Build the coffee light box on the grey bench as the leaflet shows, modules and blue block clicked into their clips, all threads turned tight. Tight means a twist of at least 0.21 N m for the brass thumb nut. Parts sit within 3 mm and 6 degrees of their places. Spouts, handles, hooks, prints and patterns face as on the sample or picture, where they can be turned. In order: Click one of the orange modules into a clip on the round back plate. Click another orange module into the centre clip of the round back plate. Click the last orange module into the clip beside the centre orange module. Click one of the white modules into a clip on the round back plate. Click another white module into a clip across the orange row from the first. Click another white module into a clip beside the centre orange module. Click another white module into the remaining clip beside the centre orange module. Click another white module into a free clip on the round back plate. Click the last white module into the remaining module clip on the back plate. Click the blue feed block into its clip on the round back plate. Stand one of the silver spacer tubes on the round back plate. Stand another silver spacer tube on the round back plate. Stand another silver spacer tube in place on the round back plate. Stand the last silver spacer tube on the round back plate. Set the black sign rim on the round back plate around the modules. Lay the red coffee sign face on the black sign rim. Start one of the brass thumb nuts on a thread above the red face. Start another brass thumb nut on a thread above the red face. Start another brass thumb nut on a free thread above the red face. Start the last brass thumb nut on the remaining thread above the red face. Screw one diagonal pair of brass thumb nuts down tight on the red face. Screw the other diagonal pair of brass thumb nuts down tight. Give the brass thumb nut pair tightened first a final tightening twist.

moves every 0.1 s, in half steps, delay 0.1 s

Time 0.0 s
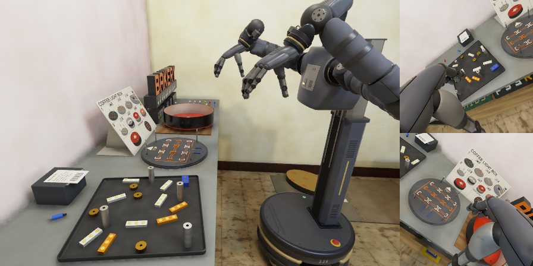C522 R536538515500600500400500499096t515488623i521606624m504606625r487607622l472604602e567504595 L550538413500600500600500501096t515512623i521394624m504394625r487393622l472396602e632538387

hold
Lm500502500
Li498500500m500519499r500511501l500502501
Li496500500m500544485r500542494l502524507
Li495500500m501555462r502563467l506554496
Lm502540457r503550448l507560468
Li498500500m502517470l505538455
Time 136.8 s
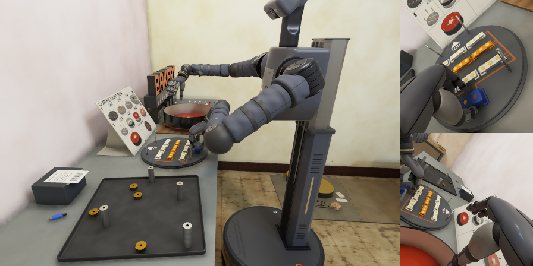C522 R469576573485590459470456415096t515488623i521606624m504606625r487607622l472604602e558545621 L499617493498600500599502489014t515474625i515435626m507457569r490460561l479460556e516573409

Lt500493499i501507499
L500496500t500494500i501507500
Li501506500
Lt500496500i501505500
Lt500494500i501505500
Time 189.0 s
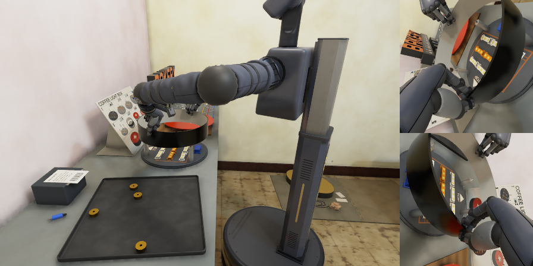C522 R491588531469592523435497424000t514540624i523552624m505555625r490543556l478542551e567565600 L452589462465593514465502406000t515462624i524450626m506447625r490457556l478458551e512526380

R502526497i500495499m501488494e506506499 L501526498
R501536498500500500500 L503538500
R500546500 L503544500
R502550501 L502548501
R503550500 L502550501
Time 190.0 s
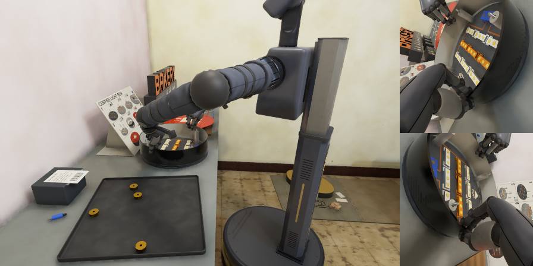C522 R492608530469593522436497424000t515540624i524552625m506554625r490543556l478542551e573574598 L452609462465593514465502406000t515461624i524450626m506447625r490457556l478458551e508530383

R500512500 L500512500
R501510498 L500510500500498500500
R501510498t503516494i499497499m500490495 L502508501t503483493i498507497m500506497
R500504500t501505498i500499499m500497498 Lt501494498i499502499m500502499
R500498500t500499500i500501500m500501500 L503500500t500501500i500499500m500499500
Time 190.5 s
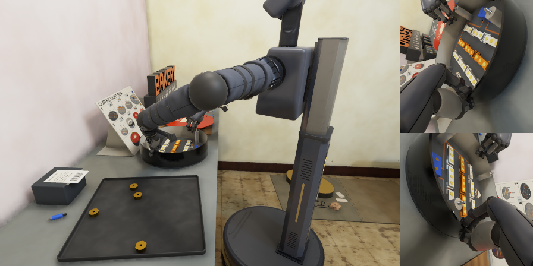C522 R492611530469592522436497424000t515540624i524552625m506554625r490543556l478542551e574575597 L452611462465593514466502406000t515462624i524450625m506446625r490457556l478458551e507531383

R500498500t500498500i500502500m499502500 Lt500502500i500498500m500498500
Rt500497500i500504500m499503500 Lt500503500i500497500m500497500
Rt500497500i500505500m500504500 Lt501504500i500496500m500496500
Rt500492500i500509500m500507500r500498504l500499502 Lt501508500i500487500m500492500r500502504l500501504
Ri500508501m501506500r500499504l501498505 Lt501505500i500489500m500493500r500501504l500501503
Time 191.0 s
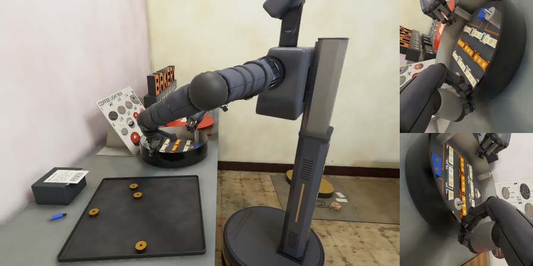C522 R492611530469593522436497424008t514535624i524557625m505559625r490543556l478542551e574575597 L452611462465593514466502406008t515467624i524446625m506442625r490457556l478458551e507530383

Rr500498507l500499504 Lt500503500r500502507l501502506
Rt501499500 Ll500501503
R502502501i500501500r500500503l500500502 Lr500500503l500500503
Rr500500502 Lr500500502l500500502
Rr500500502 Lr500500502
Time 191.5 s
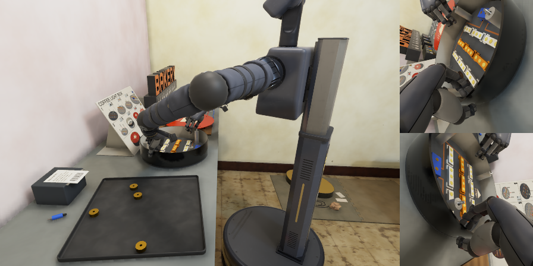C522 R492611530469593522435497424020t515529624i524564626m506564625r490541564l478540556e574575597 L452611462465593514466502406020t515471624i524436625m506436625r490459563l478460557e507530383

Rr500500502l501500502
Lr500500502l501500501
R500492500t500505500i500494500m500495500r500500501l501499502 L500494500t500495500i500505500m500505500
R500480500 L500484500
R500458503t500505500i500494500m500495500 L502464501t500495500i500506500m500505500
R501434508t500505500i500494500m500495500 L500444503t500496500i500506500m500505500
R501432534498506496500t500505500i500494500m500495500 L505440522498490499500t500496500i500506500m500505500
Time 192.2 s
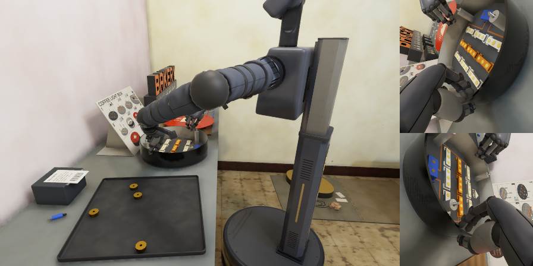C522 R492607530469592522436497424010t515534625i524559626m506559625r490540566l479539559e573573598 L452607462465593514466502406011t515466624i524441626m506441625r490459566l479461559e508529383

R501454575495516493500t500505500i500493500m500495500 L513452554498474493500t500496500i500506500m500505500
R500476600493520492500t500505500m500495500 L517468575497466490500t500496500i500505500m500505500
R501492605492520494500t500501499i499497499m500499499 L520484585497462490500t500496500m500504500
R500498602492520494500t500508497i498495498m500496498r500500499l500500499 L521492586499460489500t500495500
R500500602492520494500t501515495i498493497m499493497r500500497l500500498 L520496587500456487500t500497499i499503499m500502499r500500499
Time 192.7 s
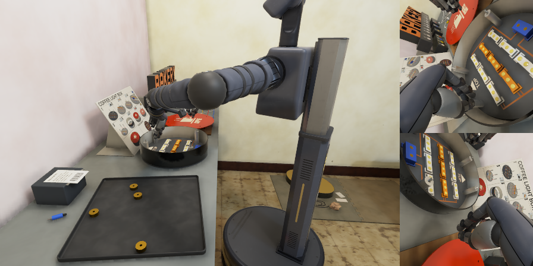C522 R492596550477595522426497433000t515541625i524551626m506552625r490540566l479539559e579566607 L456596477469595504489501401000t515461624i524449626m506448625r490459566l479461559e505531385

R501500605492522494500l501500497 L519498592502454488500t501490497i498505498m500505498r500500498l500500499e441536558
R500500612491522493500t501505499i500501500m500499500r500500497l501501497 L521500599503452490500t501489496i498506497m499506497r500500497l500500497e437540573
R499498617491522493500t501503499r500500497 L522496601503450490500t500496499i500502499m500502499r500500497l501500497
R501500618491524495500t501503499i501502500 L523498603504450488500t500497499r500500497l500500498
R502500617491524495500r500501499e531480519 L522498601506450489500r500500497l500500498
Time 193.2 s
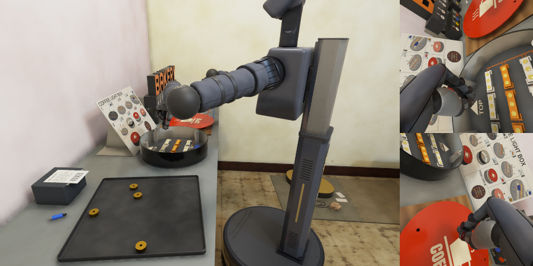C522 R492596580488598517413498450000t514541625i523548625m506551625r490540562l479540556e590563615 L462596502480598494532501405000t515458624i523450625m506450625r490459563l479460557e488543403

R503500618489524494500 L523500600509450489500l500499498
R502500619488524496500r500500501l500500501 L524500601509450489500r499499498
R502500619490522497500r500500501 L524500598507450491500r499499499
R502498617490522497500r500500501l500500501 L522500597509452492500e488530628
R503500615490524497500r500500501l500500501 L523504590508456493500e498524616
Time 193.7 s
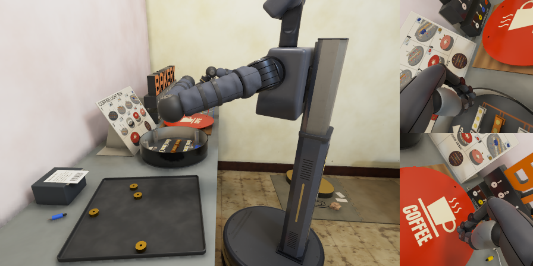C522 R493596613495600508404498471000t514541625i524548625m506551625r490541562l479540556e596559619 L469596531493600495572501430000t515458624i524450625m507450625r490459560l479459554e477556436

R503502612491522498500t501503499i500502500 L521510580508462496500e507522603
R502516591493518499500 L515524558507470498500
R501534562496514499500t501504499 L510540539505480497500
R499550533 L505548519504490498500
R498556512500502500500r500500499 L502550504
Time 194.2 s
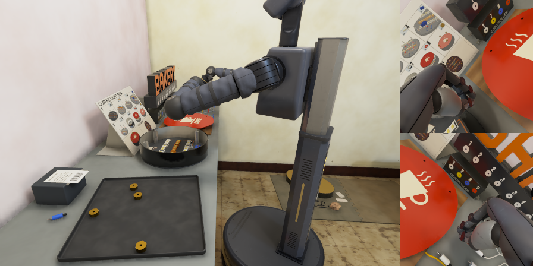C522 R494600640498600500401498490000t514540625i523548625m506551625r490541563l478540557e593557618 L473601550499600500590501457000t515458624i524450625m507450625r490459560l479459554e479563460

R500550500 L500542500
R501536498 L500530500500500500500
R500518500 L501516498
L501506498
hold
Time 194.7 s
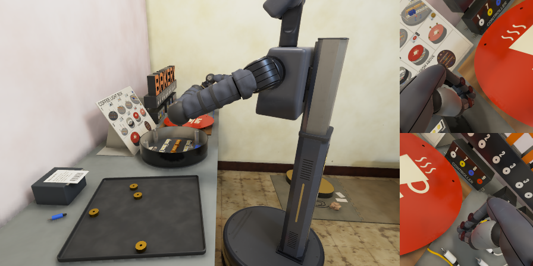C522 R493611641498600500400498491000t514541625i523548625m506551625r490541562l478540557e591561616 L474611551499600501591501459000t515458624i524450625m507450625r490459560l479459554e482568460

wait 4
Rt500504498
hold
hold
R500510500t501505499m500498500l500500499 L500512500
R502522501r500501499 L502524501
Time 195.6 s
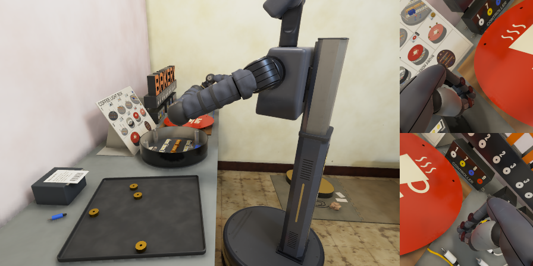C522 R493611641498600500400498490000t514540624i523548625m506550625r490541562l478540557e591561616 L474611551499600501591501459000t515458624i524450625m507450625r490459560l479459554e482568460

R502536501m500498499l501500499 L503534502
R502540501t500504499i501502500m500499499 L502536504e505508504
R501530496t500503499 L502528507
R499514489r500499501l500500501 L501512511500500503500
R498504486 L497506513499502502500
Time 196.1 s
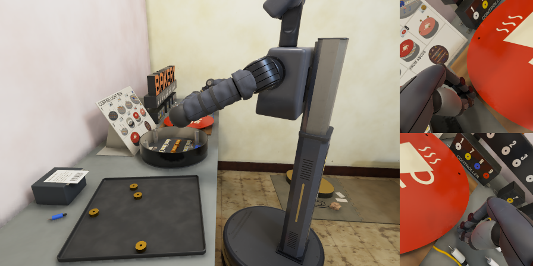C522 R494620641498600500400498490000t514540624i524548625m506550625r490541562l479540556e590565614 L474619552499600501591501459000t515458624i524450625m507450625r490459560l479459554e483570461

R504500485498502499500 L489502514500506500500
R520500488498508499500 L475498516501512498500
R535500482500516500500t501504499 L462498519503516500500
R548498475500520500500e573498520 L453498527502522501500
R555498470500524500500 L449498531500526500500
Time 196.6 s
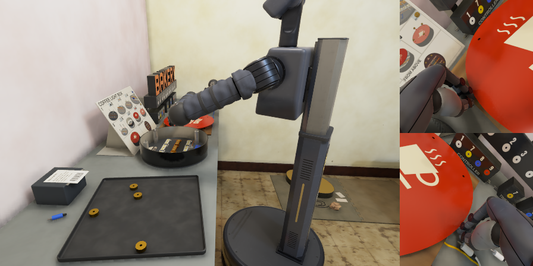C522 R499620638498600501400498499000t513540625i523546624m506550625r490540563l479540557e597566616 L467620556498600500586502450000t515459624i523452625m507450625r490459560l479459554e483569462

R553500465499524502500 L453498534500524500500
R547500463497522500500 L458496530503520500500
R535498469497518500500 L469496524503516500500
R523498477500512500500 L479498514502510501500
R517498495500506500500t501504499i501504501 L488494503502506501500
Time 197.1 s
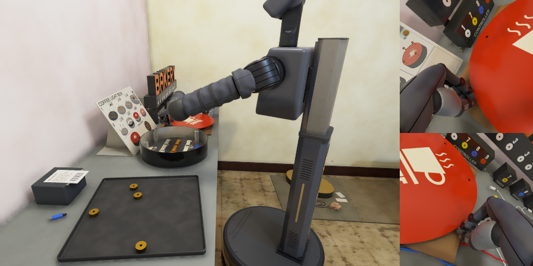C522 R512620630498600501402498519000t514540625i523547624m506550625r490540563l479540557e615565619 L455620563499600500576501435000t515459624i524451625m507450625r490459560l479459554e481565466

R514496508 L491488493
R511480512 L490476490e489482491
R507462508 L493466492
R503458505 L497464495
R503466502 L498470496
